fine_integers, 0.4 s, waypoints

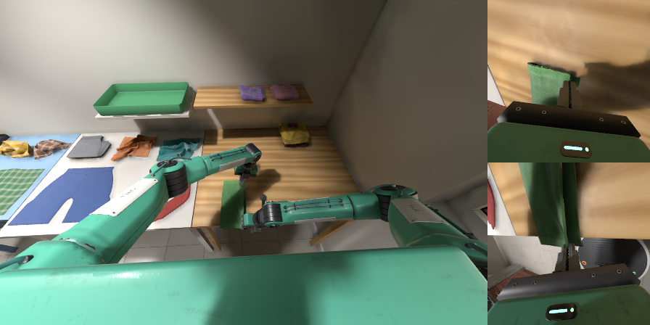R 363 -17 31, 10 50 -86, 3 -86 -50, 2. L 597 -16 32, -14 24 -96, -2 -97 -24, 2. Base. Head -3 52. Camera 131 -5 792, 62 -3 -79, -5 -100 0
36321,-1684,3138,-26091,-11,-1383,248,59696,-1588,3223,-28876,-10,2033,246,0,0,0,-505,9000

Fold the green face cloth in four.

36339,-1390,3180,-26064,-13,-1377,0,59736,-1259,3211,-28857,-4,2024,77,0,0,2,-507,9000
